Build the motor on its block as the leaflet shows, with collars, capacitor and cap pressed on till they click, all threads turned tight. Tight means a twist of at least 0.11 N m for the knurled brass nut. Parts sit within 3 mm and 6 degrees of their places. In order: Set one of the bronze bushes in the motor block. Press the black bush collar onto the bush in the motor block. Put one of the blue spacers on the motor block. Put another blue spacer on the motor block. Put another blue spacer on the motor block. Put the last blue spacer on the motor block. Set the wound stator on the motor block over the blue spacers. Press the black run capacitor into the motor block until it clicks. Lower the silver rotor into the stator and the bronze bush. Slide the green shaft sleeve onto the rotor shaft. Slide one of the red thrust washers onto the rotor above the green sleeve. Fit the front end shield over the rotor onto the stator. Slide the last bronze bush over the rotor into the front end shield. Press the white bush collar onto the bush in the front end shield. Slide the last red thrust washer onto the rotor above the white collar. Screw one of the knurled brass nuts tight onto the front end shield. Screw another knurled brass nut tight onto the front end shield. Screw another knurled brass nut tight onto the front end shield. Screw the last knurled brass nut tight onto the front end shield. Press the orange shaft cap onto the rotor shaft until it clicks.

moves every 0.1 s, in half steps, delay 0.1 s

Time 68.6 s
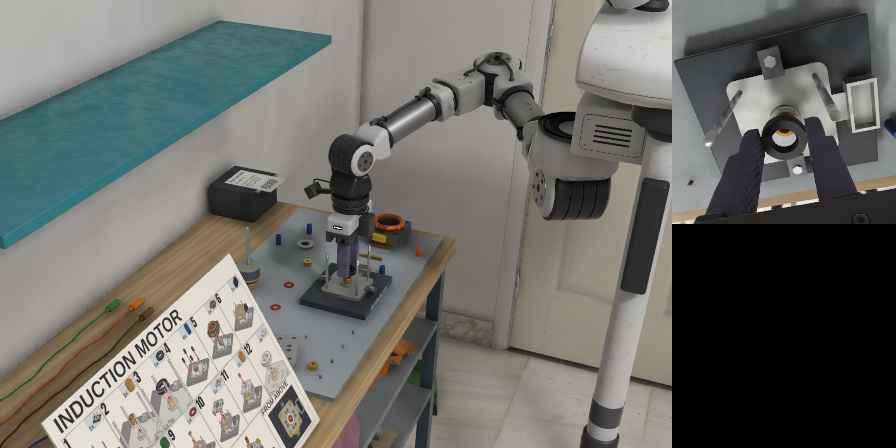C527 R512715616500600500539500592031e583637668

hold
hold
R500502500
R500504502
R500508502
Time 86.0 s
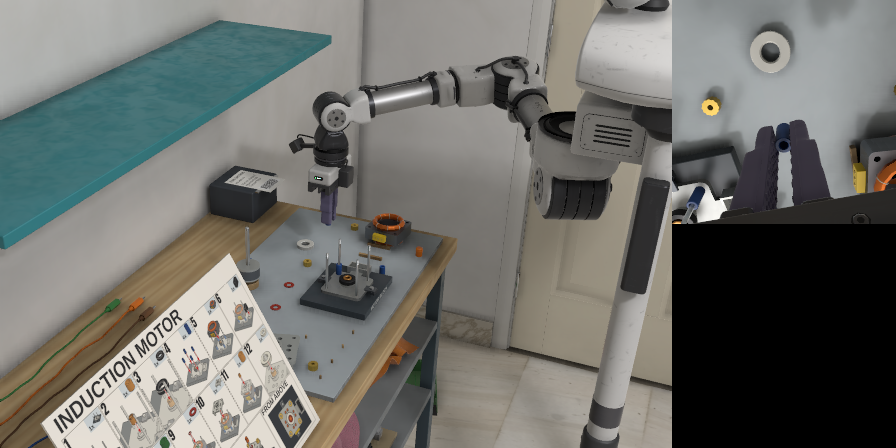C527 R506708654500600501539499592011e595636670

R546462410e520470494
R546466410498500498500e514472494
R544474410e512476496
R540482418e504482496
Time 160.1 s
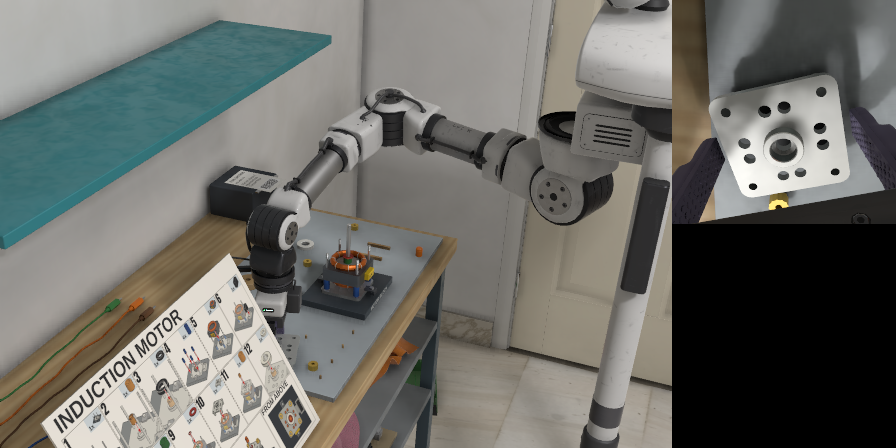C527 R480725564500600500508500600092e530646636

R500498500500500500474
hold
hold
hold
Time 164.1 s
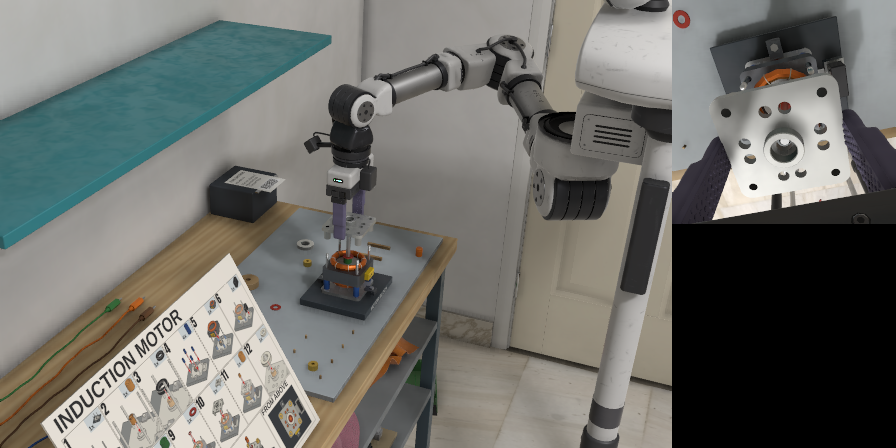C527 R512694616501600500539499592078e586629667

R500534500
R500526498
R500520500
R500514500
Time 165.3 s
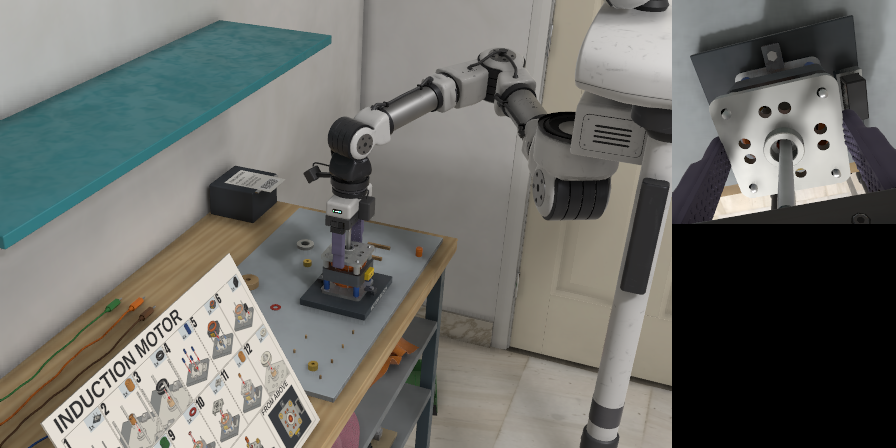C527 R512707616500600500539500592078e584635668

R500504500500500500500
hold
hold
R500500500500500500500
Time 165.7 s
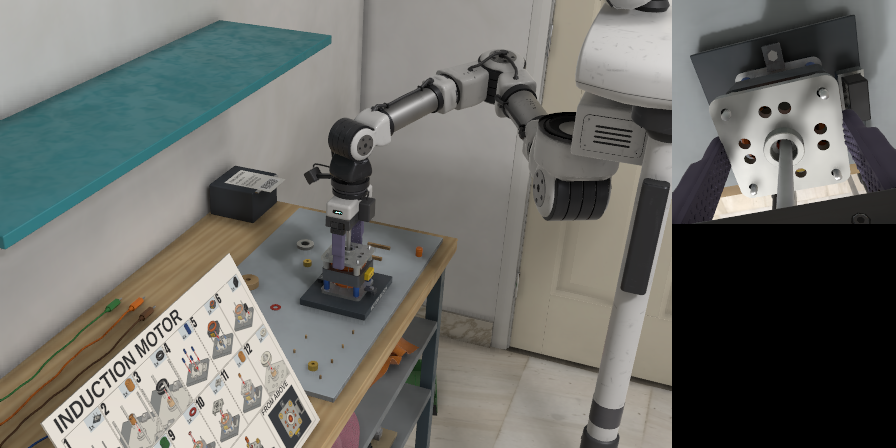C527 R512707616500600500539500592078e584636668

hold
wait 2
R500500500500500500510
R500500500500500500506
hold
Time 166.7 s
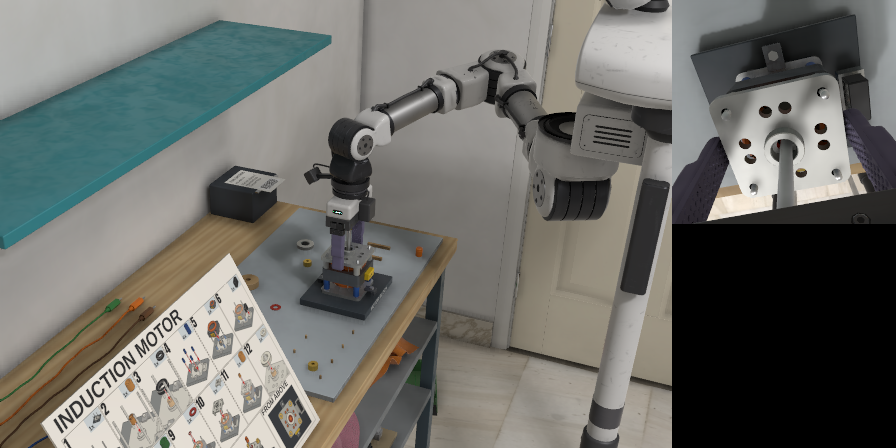C527 R512707616500600499539500592084e585636668

R500484500
R502472500502500500500
R502466500
R496468502
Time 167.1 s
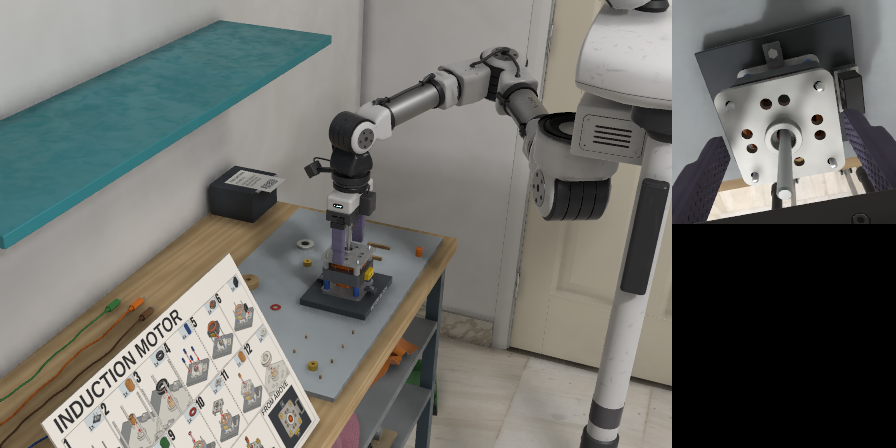C527 R512701616500600500539500592084e585633668

R486476506
R470484510500500500460
R448494516500500500460e466496492
R428502518500500500460e448502488
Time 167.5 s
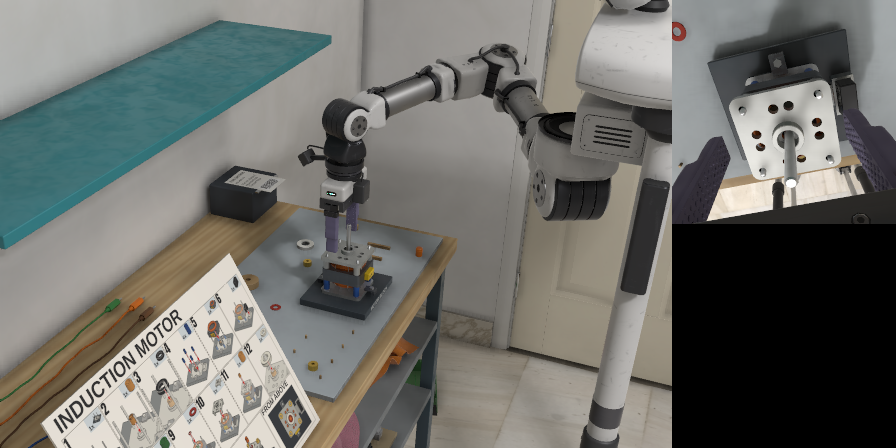C527 R506699618500600500539500592084e581632667

R410510514e430512484
R400520506500500500460e418520478
R396532494500500502464e410526470
R398540478500500502500e408530464
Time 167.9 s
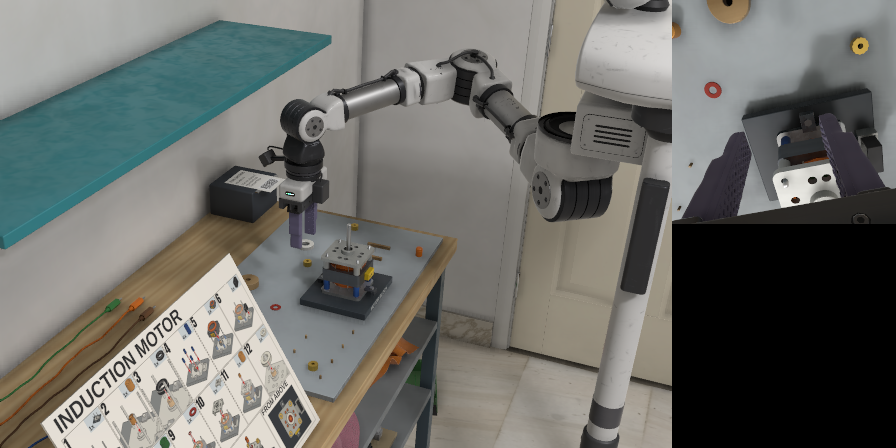C527 R486703620501600500539500592037e565636662

R402546464e410530458
R410548456
R424550452
R442546454
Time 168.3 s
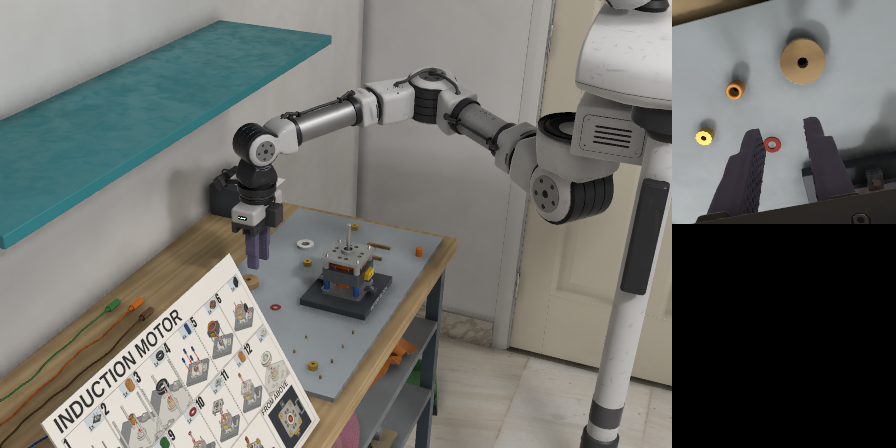C527 R467713611501600500539500592030e546643652

R460540466
R478532480
R492518492
R498508496
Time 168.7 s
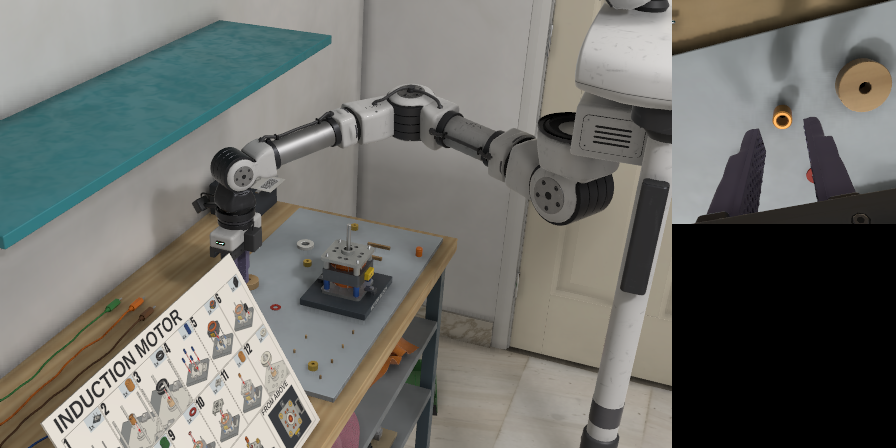C527 R461719607500600500539500592030e540648648

hold
R500500500
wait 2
R500516502e500502500
R498530502e494510496
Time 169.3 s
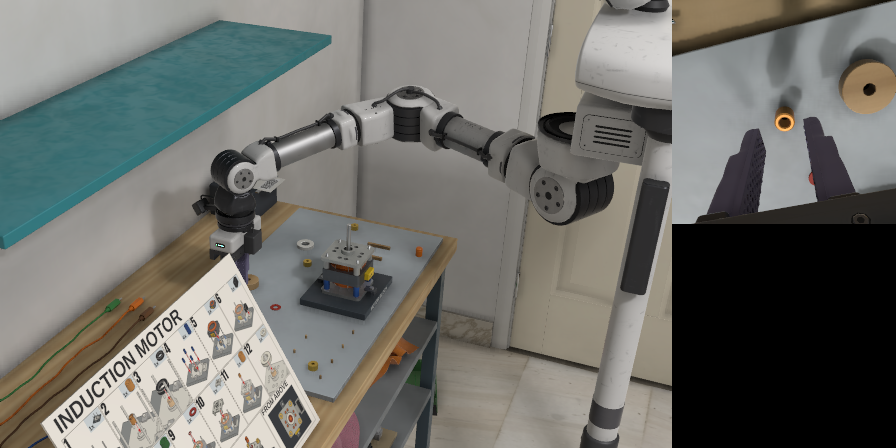C527 R461720607500600500539500592030e540648648

R498530502
R498518502
R500508502
hold
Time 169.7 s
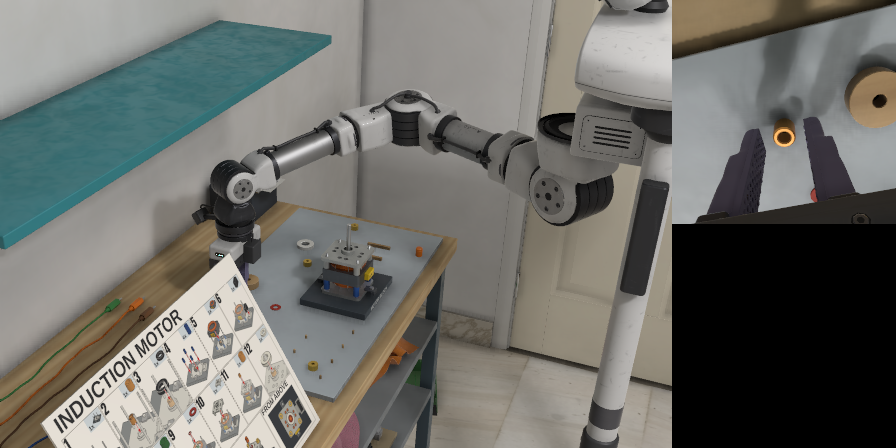C527 R461725607500600500539500592030e540650648

hold
R500500500500500500481
hold
hold
hold
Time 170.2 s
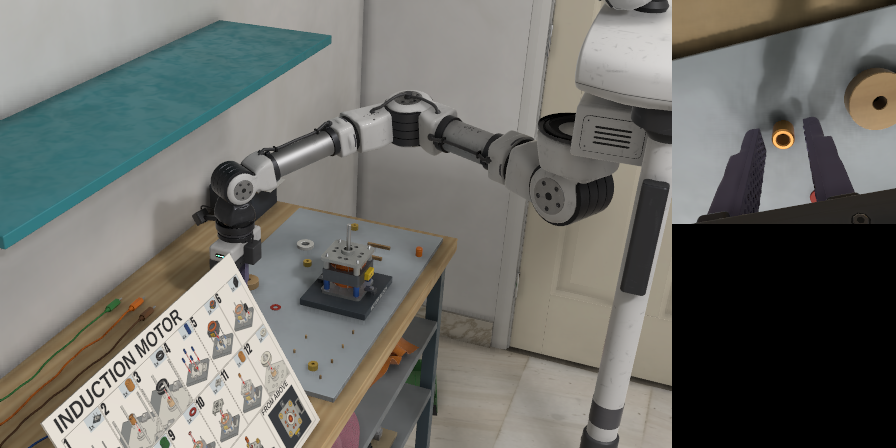C527 R461725607500600500539500592015e540650648

hold
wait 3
R500484500
R502466500
R510450502
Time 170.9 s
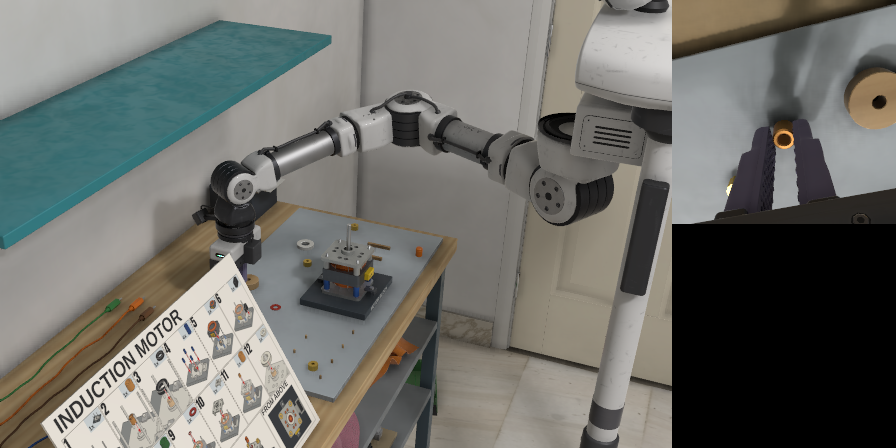C527 R461723607500600500539500592015e540649648

R522442504e520466514
R542436510e532456522
R560432514e550454532
R578432518e564456538
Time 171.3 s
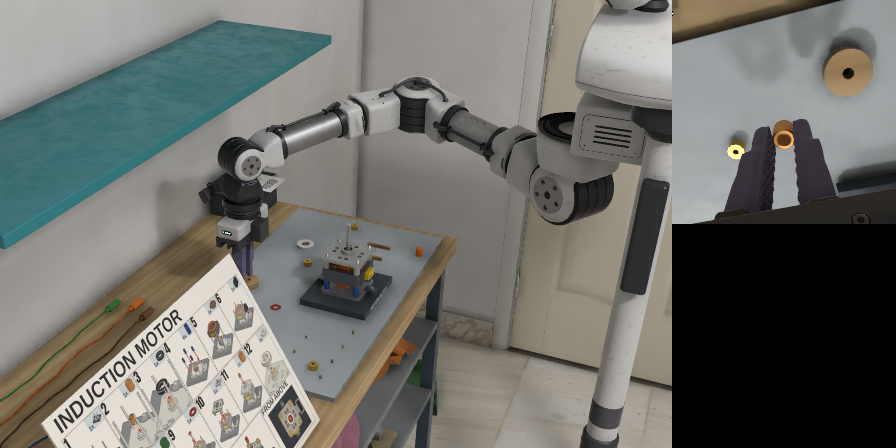C527 R467710608500600500539500592015e548640653

R588432518e576456540
R592432520e580456536
R594432520e584458532
R592432520
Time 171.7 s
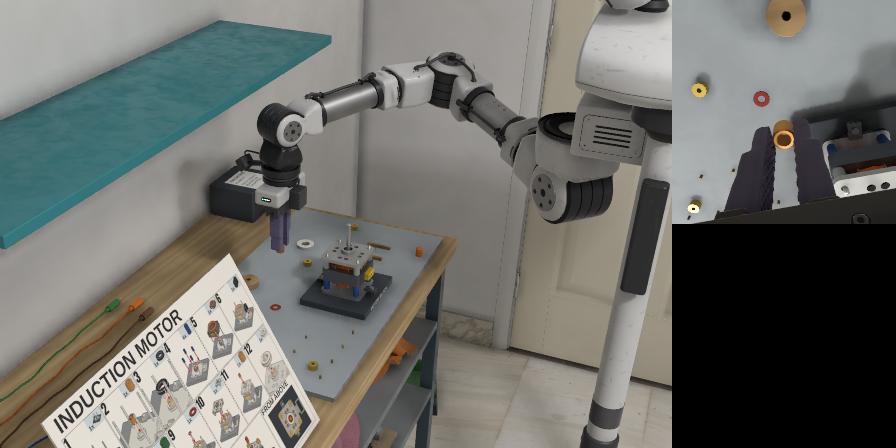C527 R486696612499600500539500592015e565631661

R590438520500500498500
R584456518
R572476514e570486514
R550494510e548492508
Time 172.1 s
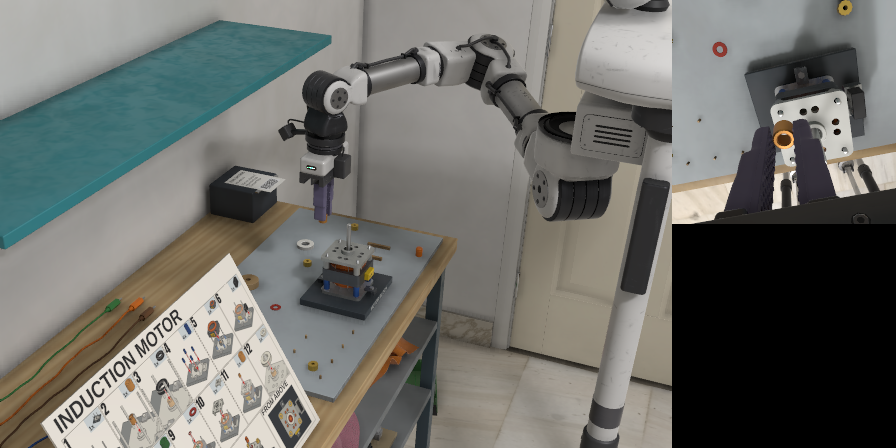C527 R506684616499600500539500592015e582626665

R530502506
R514506504
R504506502
hold
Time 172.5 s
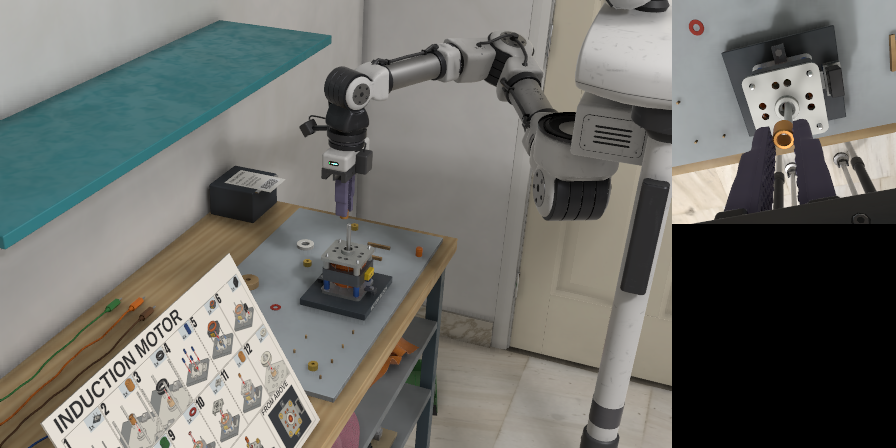C527 R510685617500600500539500592015e586626666

hold
hold
R508502498
R516504494
R512508496
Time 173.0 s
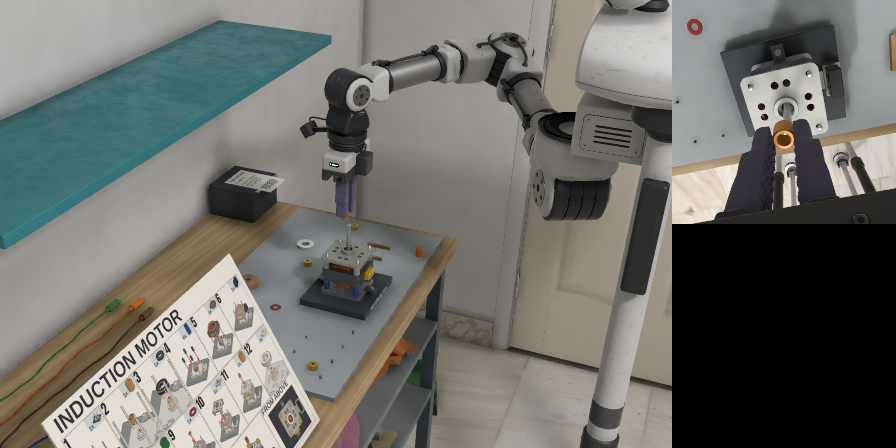C527 R511685617500600500539500592015e587627666

R504514498
R500516500
R500514500
hold
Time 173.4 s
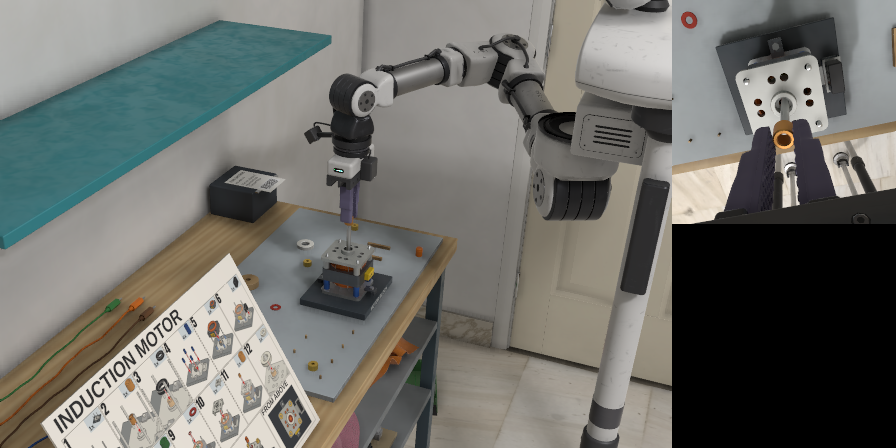C527 R512688616500600500539500592015e587628667

R500502500
hold
hold
R500514500
R500528500
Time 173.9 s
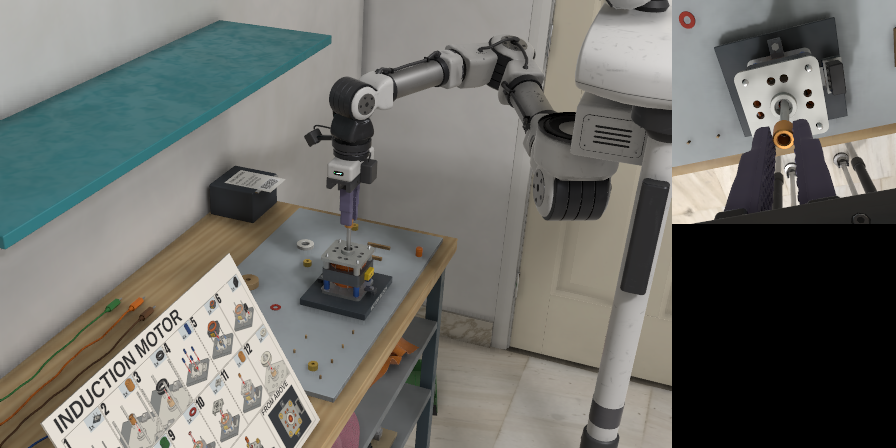C527 R512689616500600500539500592015e587629667

R500540498
R500548498e492516502
R500546498e494514502
R500536498
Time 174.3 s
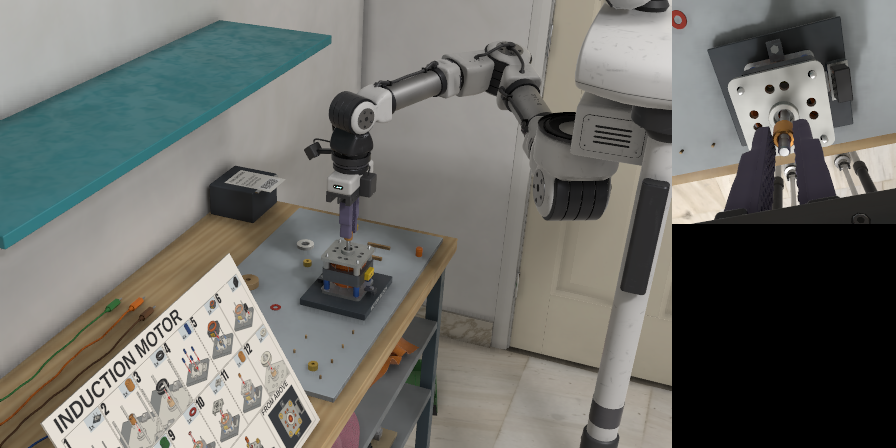C527 R512698616500600500539500592015e585632668

R500524500
R500512500
R500506500
hold
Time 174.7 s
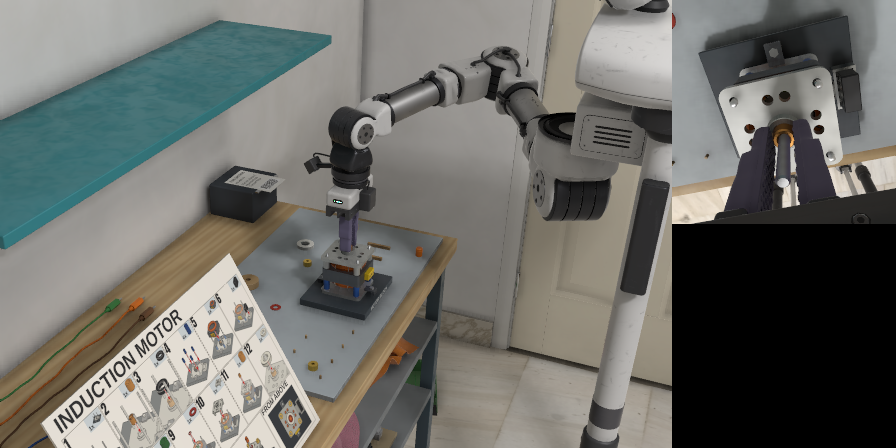C527 R512702616500600500539500592015e585634668

hold
R500500500
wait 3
R500500500500500500510
R500500500500500500507
hold
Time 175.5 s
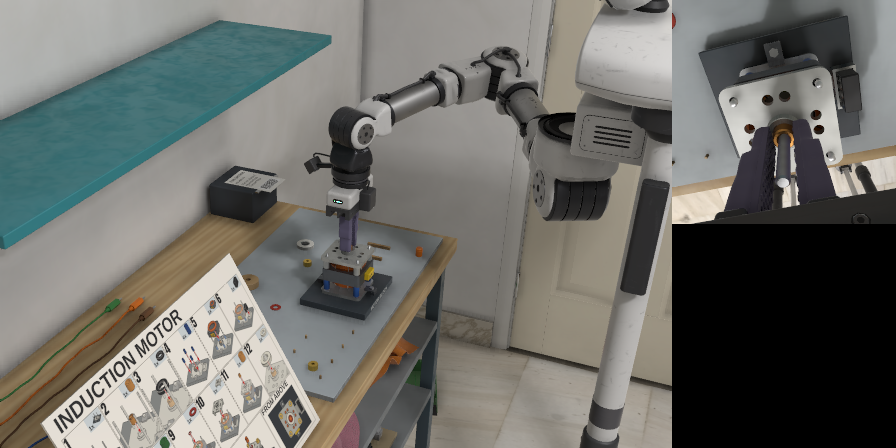C527 R512702616500600500539500592015e585634668

hold
hold
hold
R500492500
R500472500
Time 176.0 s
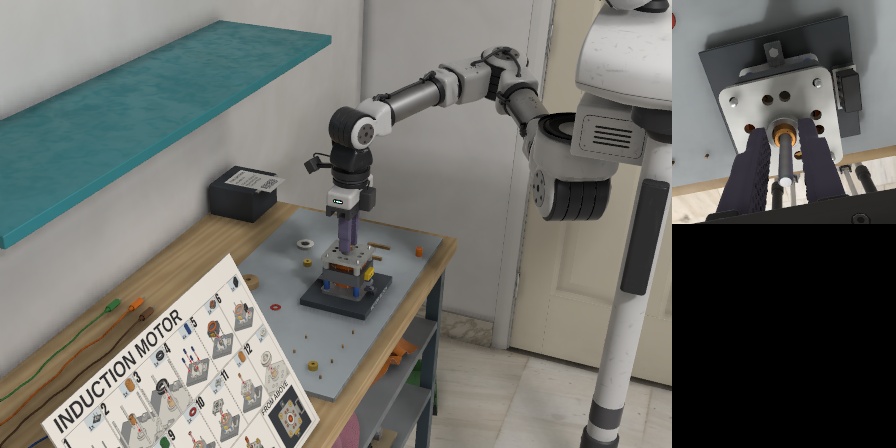C527 R512701616500600500539500592022e585634668

R500450500
R500432500
R498432504500500500528e508466492
R494452512
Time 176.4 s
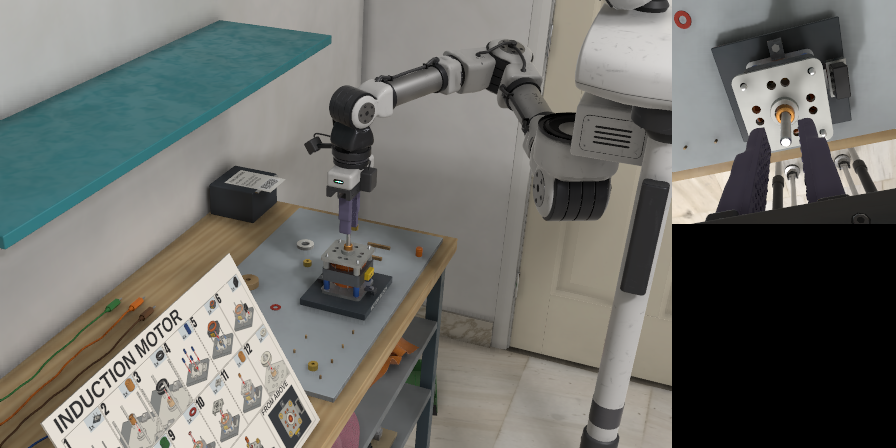C527 R512689616500600500539500592022e587628667

R488478526
R480502546
R470522564
R464542578
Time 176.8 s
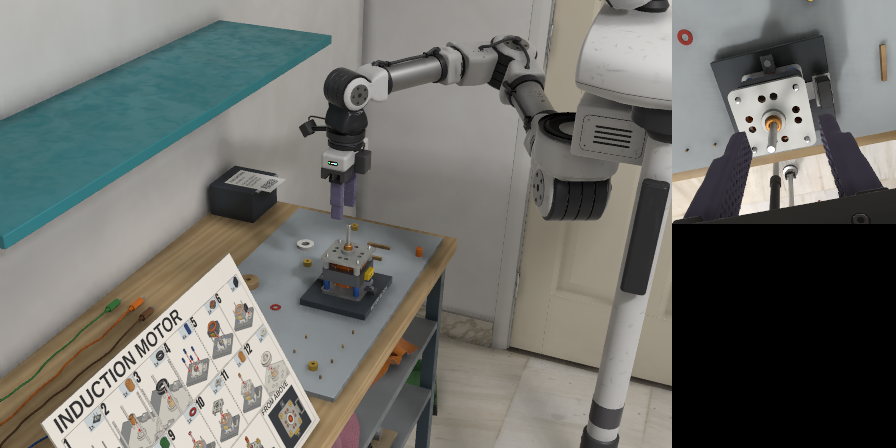C527 R508688625500600500539500592050e588630667

R460556586e498532508
R458562588
R458562588
R458564588
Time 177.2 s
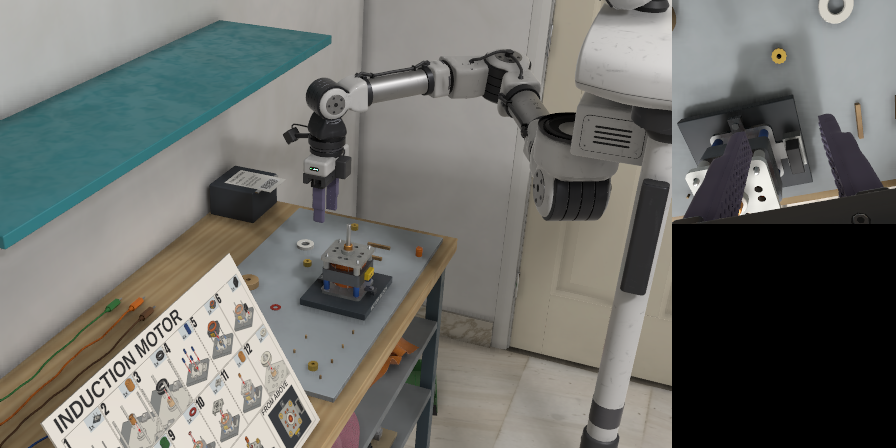C527 R498702646501600499539500592050e586638669

R460566584e480538502
R464570576e478534500
R470568562
R478560542
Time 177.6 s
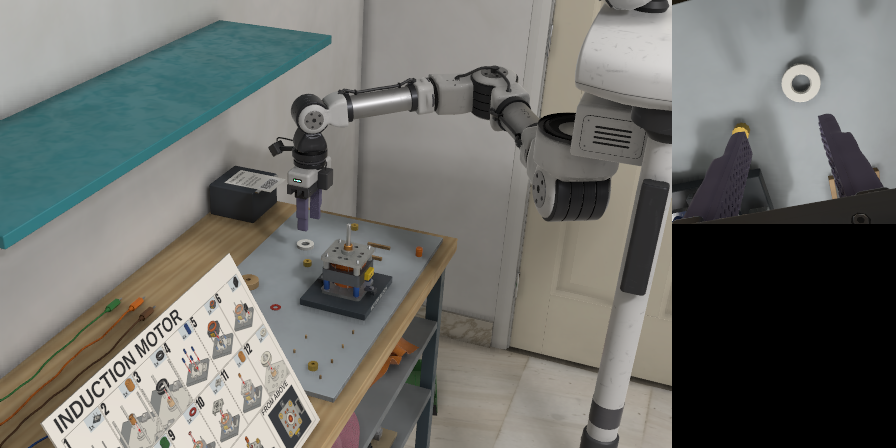C527 R492716661501600499539500592050e581646669

R488548524
R494526510
R498510502
hold
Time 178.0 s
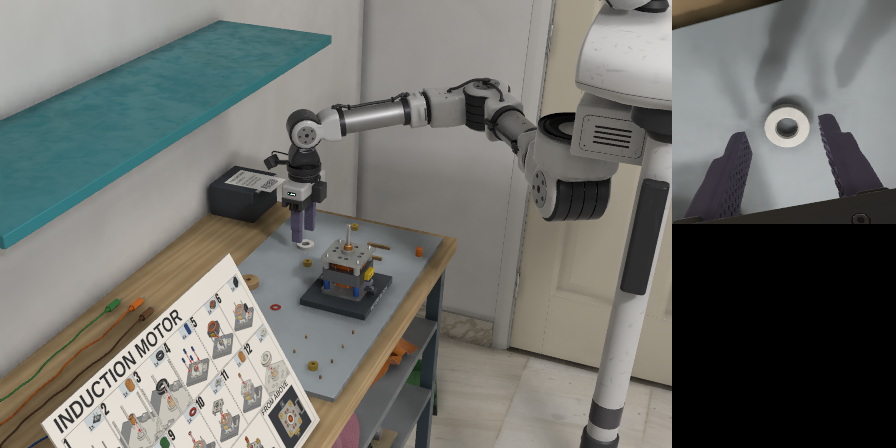C527 R491721663500600500539500592050e580650669

hold
hold
R506508500
R510516500
R506524500
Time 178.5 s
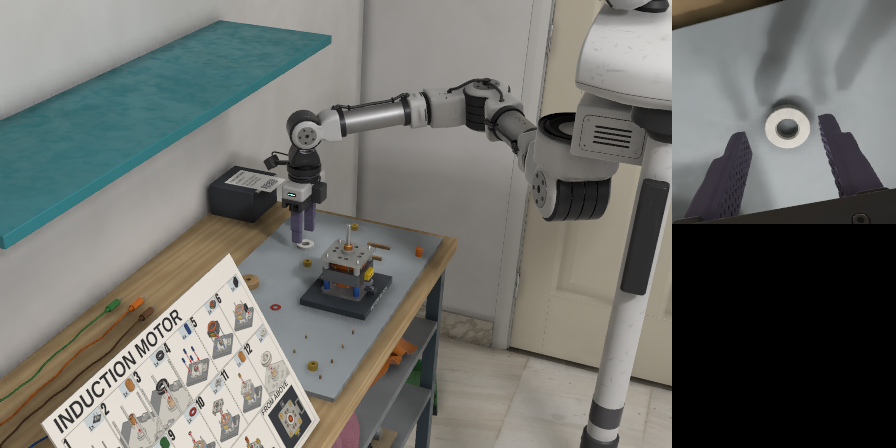C527 R491723663500600500539500592050e581651669

R502524500
R500518500
R500510500
R500504500
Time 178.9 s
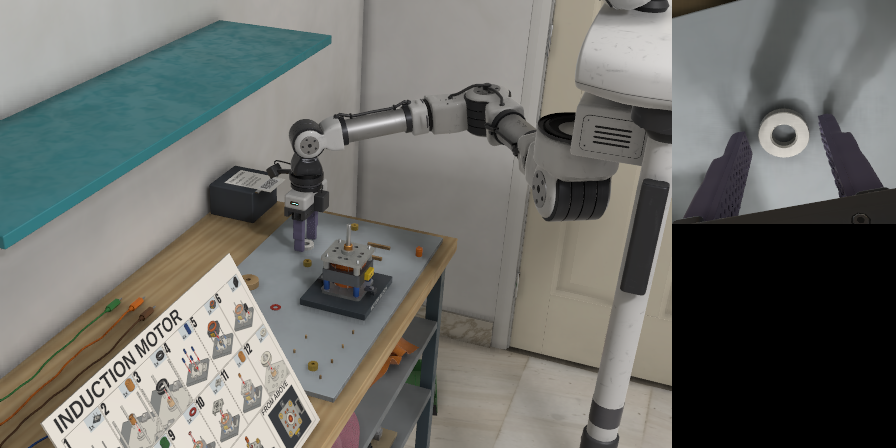C527 R492727663500600500539500592050e581654669

hold
R500500500500500500474
hold
hold
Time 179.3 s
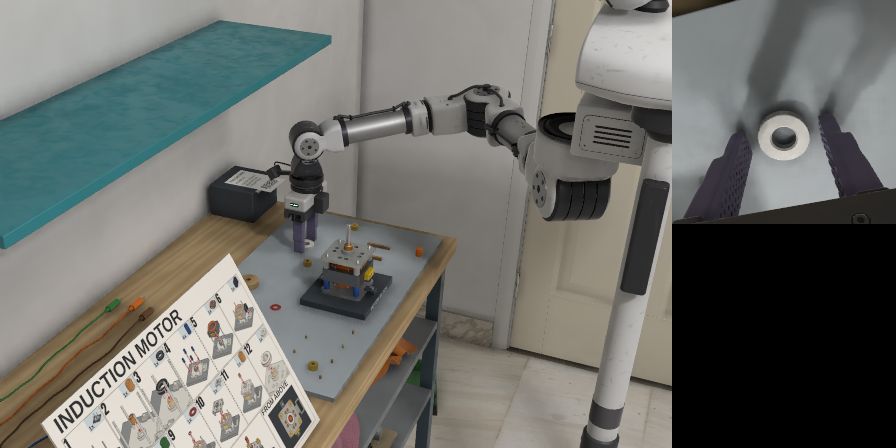C527 R492727663500600500539500592048e581654669

hold
hold
hold
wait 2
R500484500e502486500
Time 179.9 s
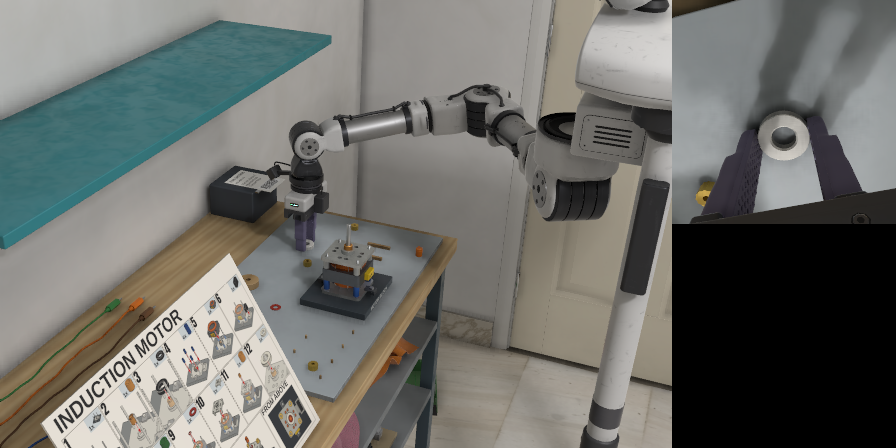C527 R492727663500600500539500592035e581654669

R500464500e504474500
R504448492
R508442482
R514432466
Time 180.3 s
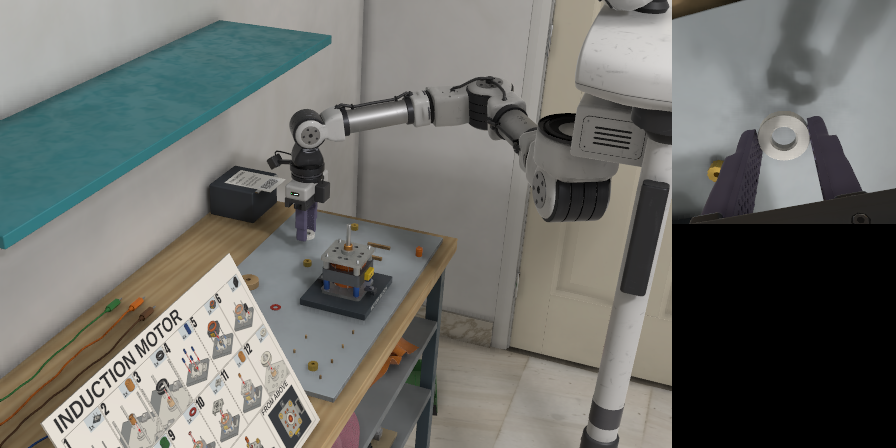C527 R493717661500600500539500592035e582648669

R522428452e520456500
R528428438e520452498
R532428430e516454496
R532430428e518458496
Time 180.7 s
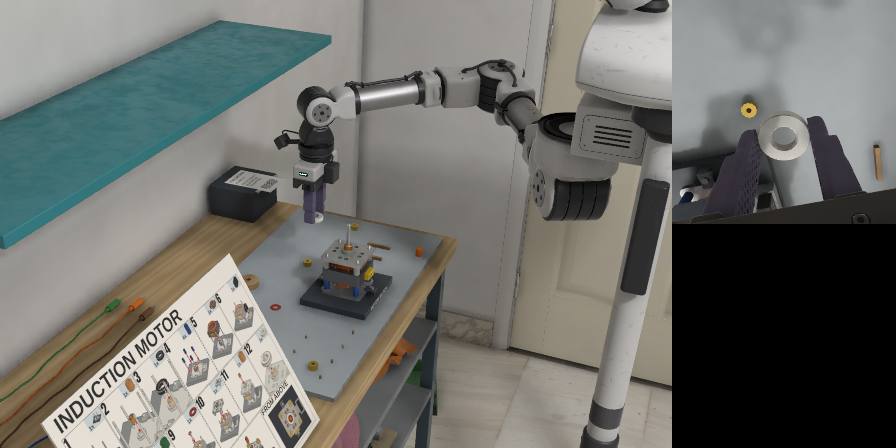C527 R498702649500600500539500592035e586639669

R532430426
R534438426
R534448426
R532462428e504470492
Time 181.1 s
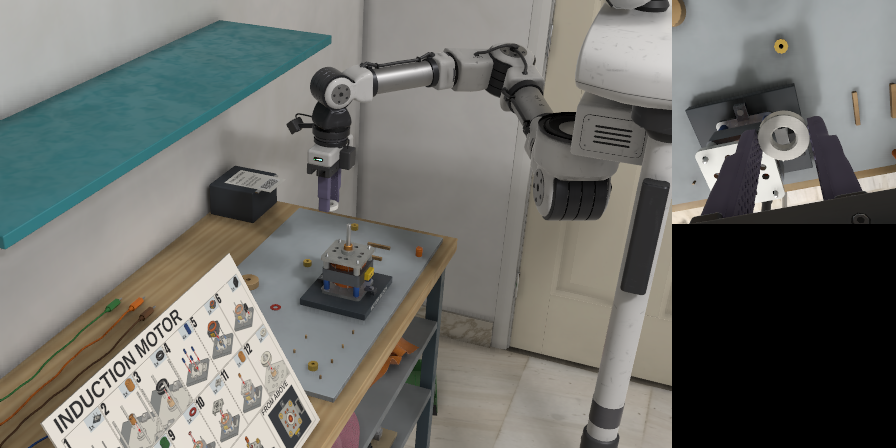C527 R505689633500600500539500592035e588631668

R530474428
R528486434
R524498444
R518510460
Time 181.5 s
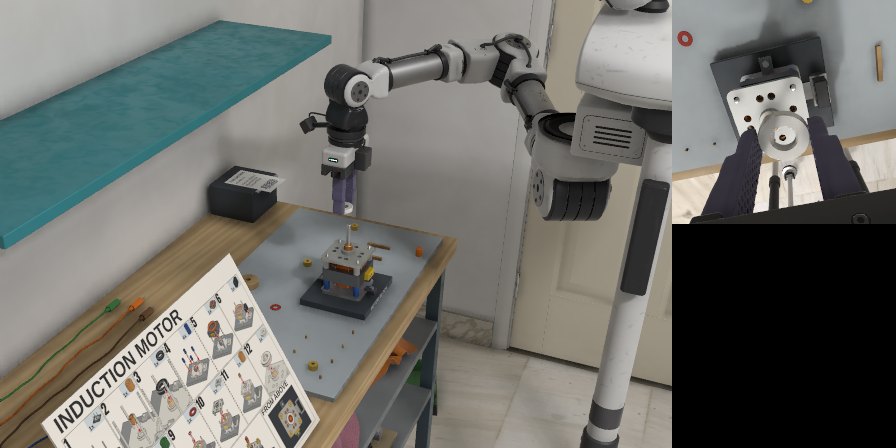C527 R511685620500600500539500592035e588627666

R510520476
R506532488
R502544496e496514504
R500546500e496514504
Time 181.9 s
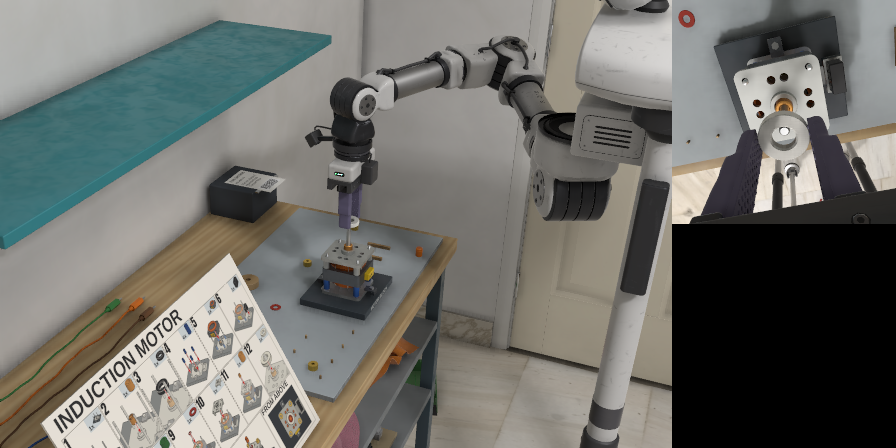C527 R512692616500600500539500592035e587629667

R500542500e496516504
R500528500
R500512500
hold
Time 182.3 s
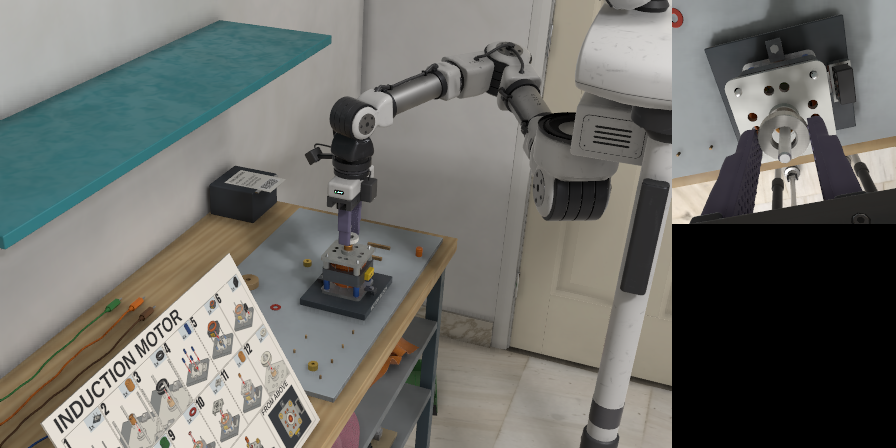C527 R512698616500600500539500592035e586632668

hold
R498502500
R498504500
R500508500
R500512500
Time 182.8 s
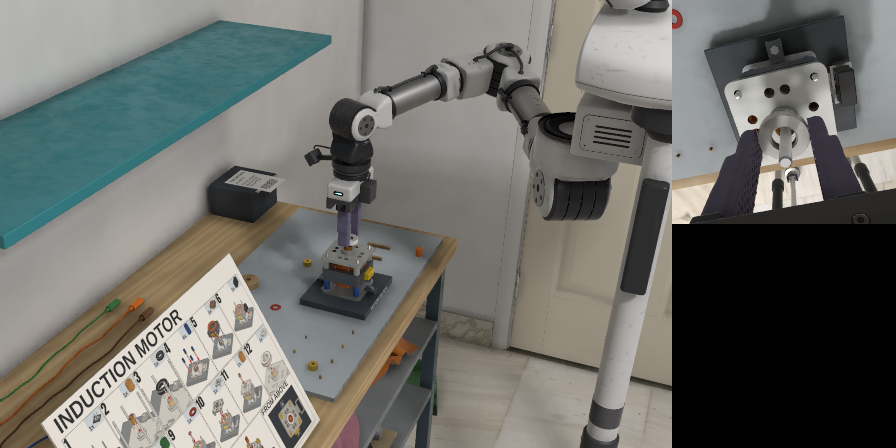C527 R512699616500600500539500592035e586632668

R500514500
R500512500
R500508500
hold
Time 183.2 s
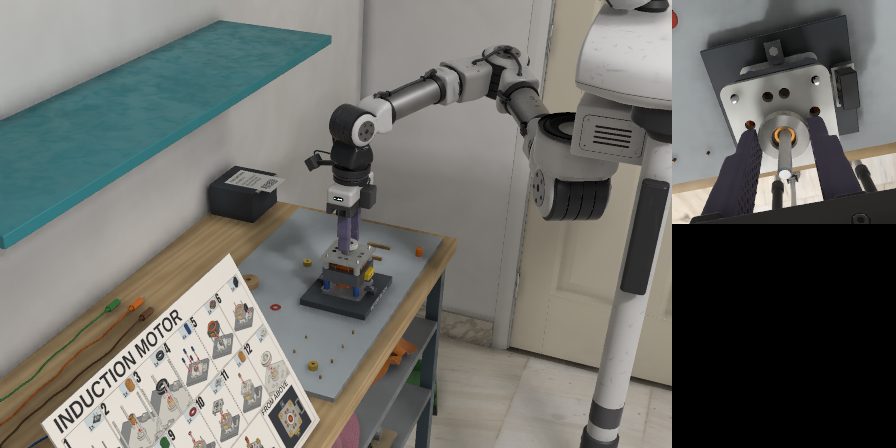C527 R512701616500600500539500592035e586633668

hold
hold
R500504500
R500510500
R500512500
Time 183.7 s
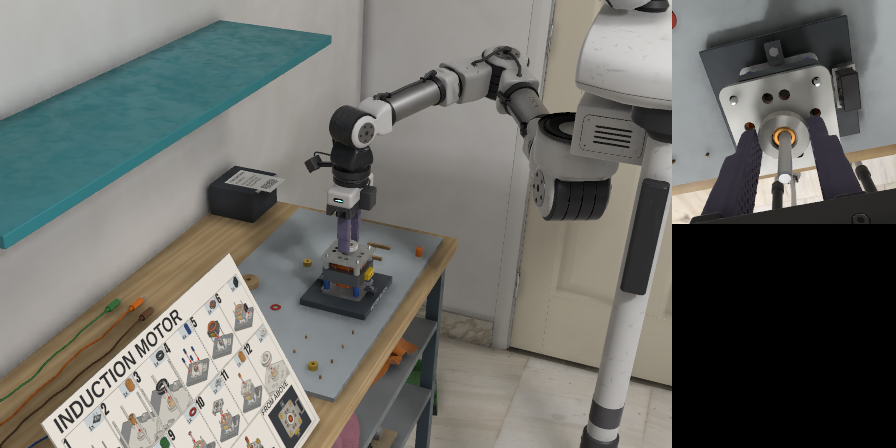C527 R512702616500600500539500592035e585634668

R500516500
R500520500
R500524500
hold
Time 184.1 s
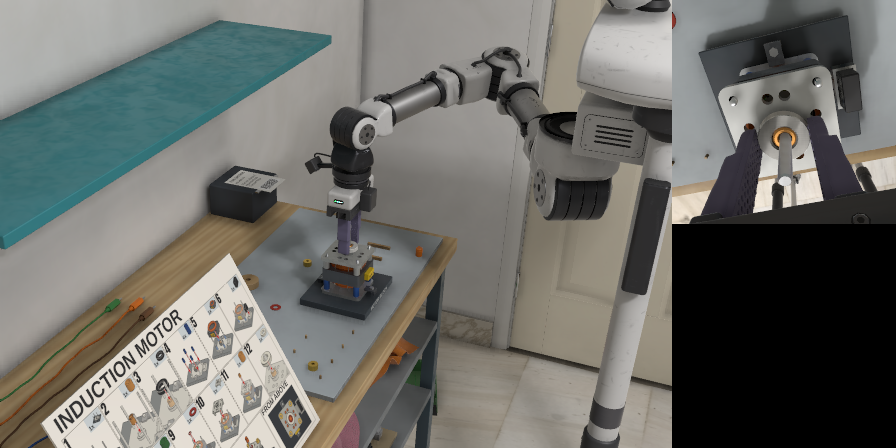C527 R512703616499600500539500592035e585634668

R500520500
hold
hold
R500508500
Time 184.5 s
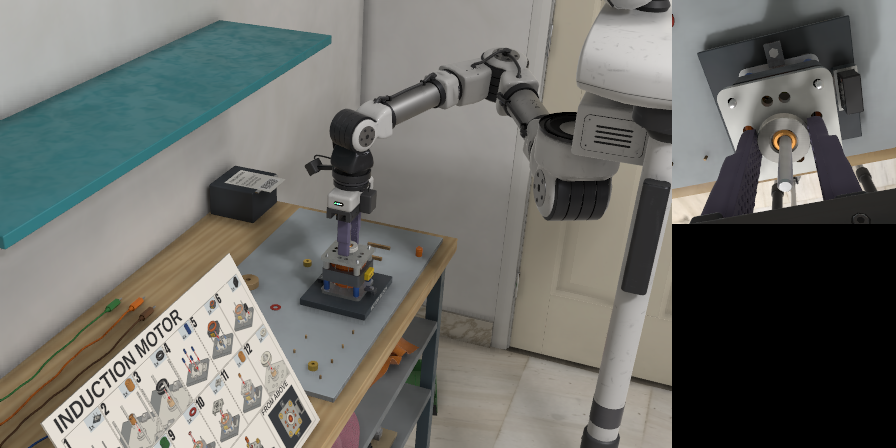C527 R512703616499600500539500592034e585635668

R500500500500500498510
R500498500500500498508
hold
hold
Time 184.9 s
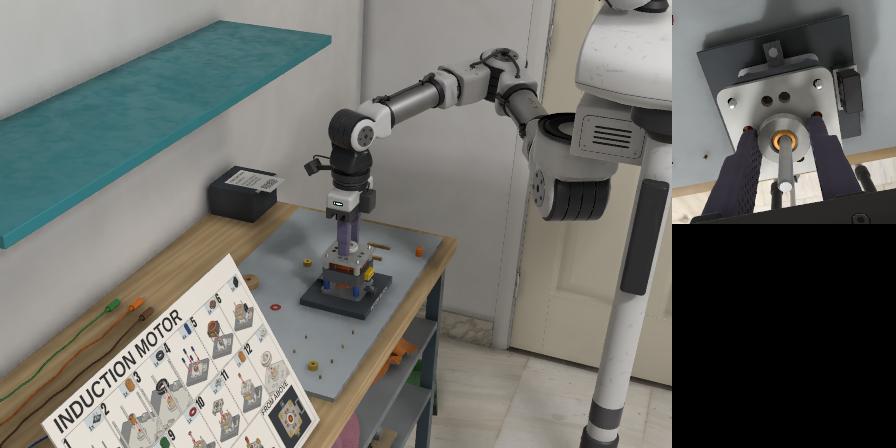C527 R512703616500600500539500592035e585635668

hold
hold
R500498500
R500482500e504486498
R498468502e506478496
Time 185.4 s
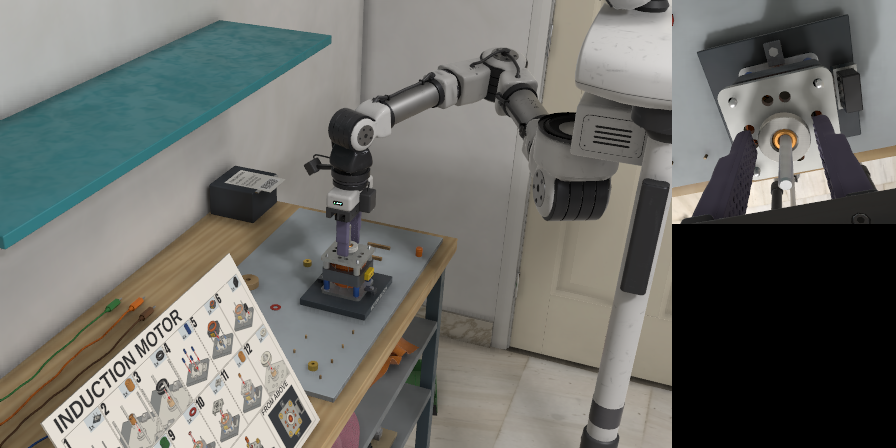C527 R512701616500600500539500592042e585634668

R492470504
R480480508500500500492
R460494512
R440504514
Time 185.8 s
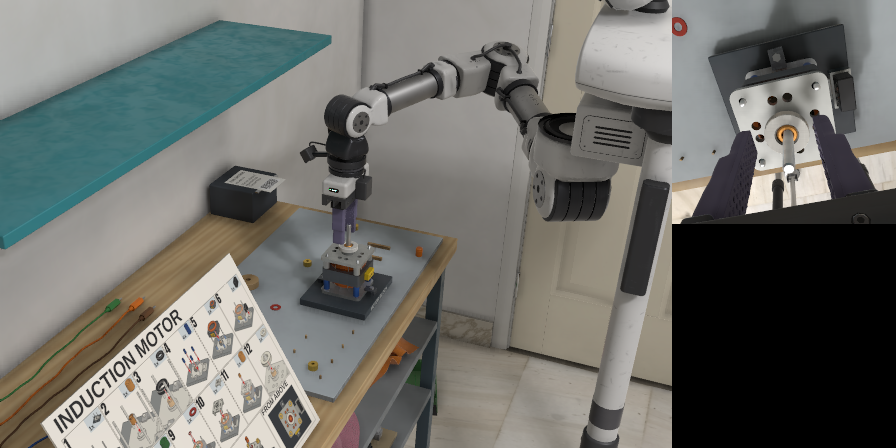C527 R507697618500600500539500592042e583632667

R422518506
R412530494e422514480
R414546472
R422560454500500502500
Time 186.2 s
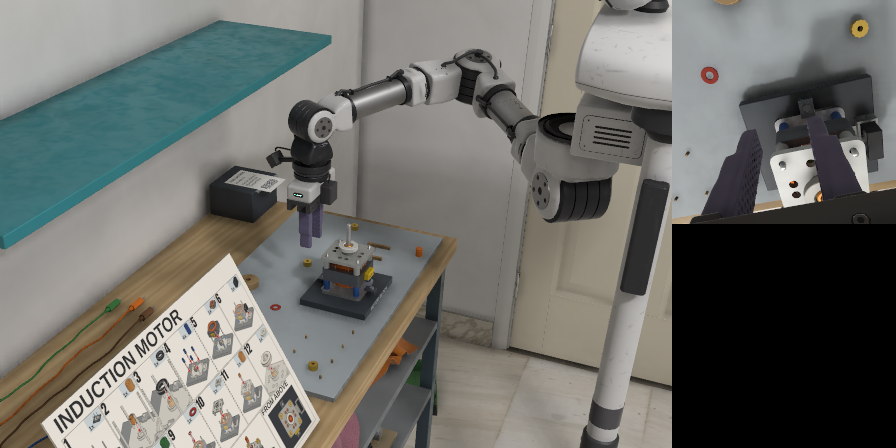C527 R490703617501600500539500592034e567636663

R440574442
R456580442e436540472
R472572454
R486556470
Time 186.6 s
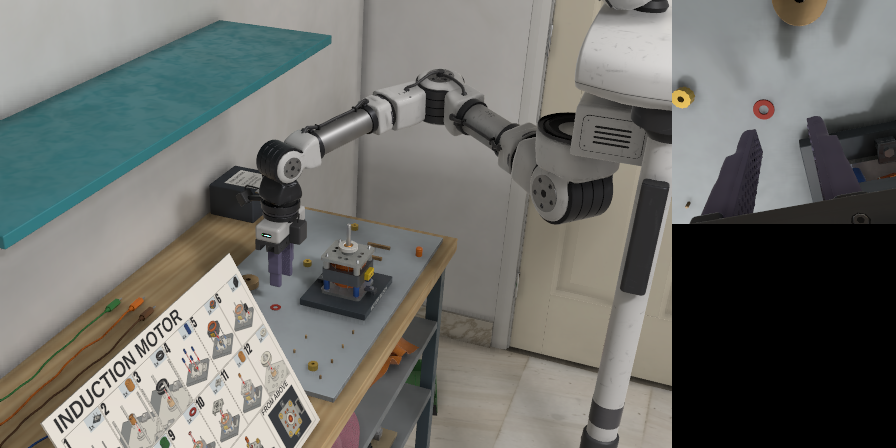C527 R480720605501600500539500592034e552644657

R494532486
R498514496
hold
hold
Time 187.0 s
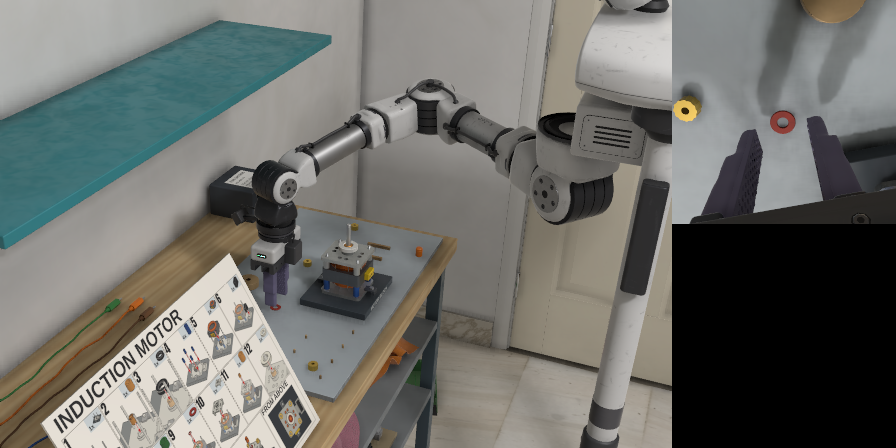C527 R479723604500600500539500592034e551647656

hold
R500516500
R498530500
R498528500
R498514500
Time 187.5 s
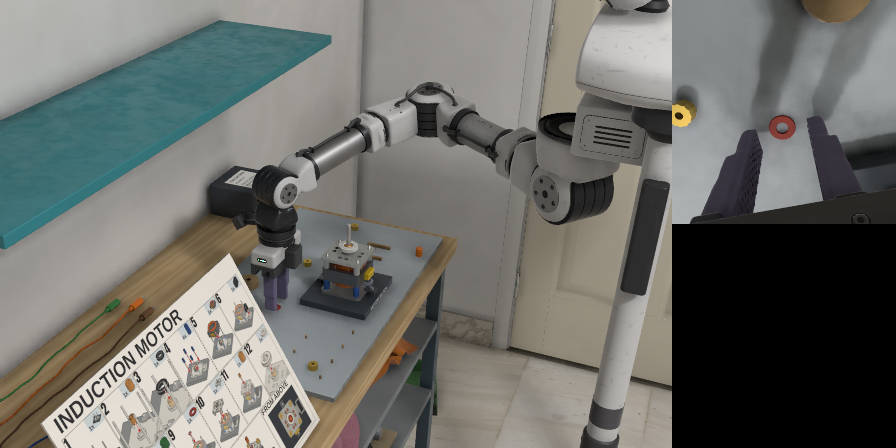C527 R479727604500600500539500592034e550650656

hold
hold
R500504500500500500481
hold
hold
